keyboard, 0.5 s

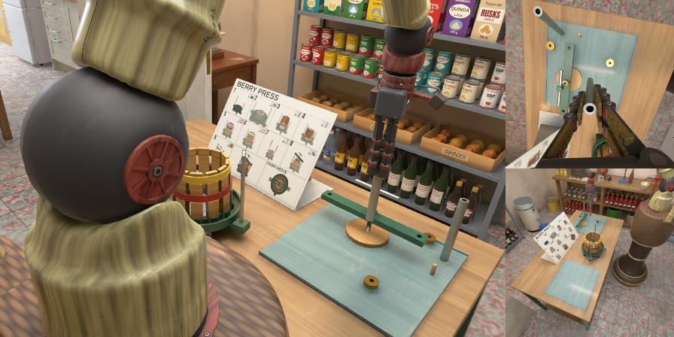R 295 413 785, 1 100 1, -52 1 -85, 18. Base. Camera 678, 2 48 88, 100 -4 0

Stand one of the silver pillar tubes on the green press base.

> a126 r60 w47 x8
